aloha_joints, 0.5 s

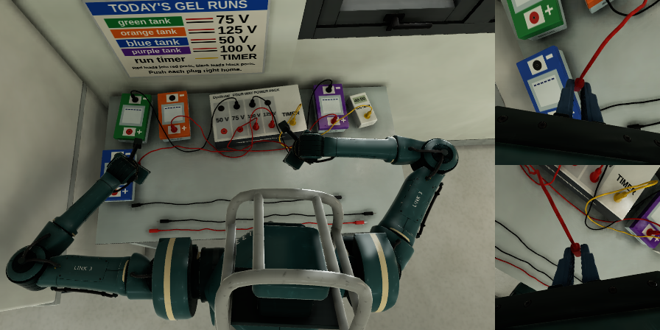R joints 92 40 -93 125 -105 83 32, 406 -106 226, 27 5 -96, 78 -60 19, 12. L joints 85 88 -103 121 -119 63 6, 399 419 147, 34 12 -93, -52 -80 -30, 12. Torso joints 454. Base. Camera 60 59 1193, 30 -1 -95, -3 -100 0
[1.480, 1.545, -1.792, 2.115, -2.075, 1.104, 0.103, 0.11, 1.610, 0.697, -1.625, 2.173, -1.837, 1.455, 0.558, 0.11, 0.454, 0.000, 0.000, 0.000]

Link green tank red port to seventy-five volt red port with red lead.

[1.436, 1.554, -1.791, 1.925, -2.022, 0.756, 0.238, 0.00, 1.528, 0.540, -1.569, 2.037, -2.058, 1.288, 0.800, 0.00, 0.455, 0.000, 0.000, 0.000]
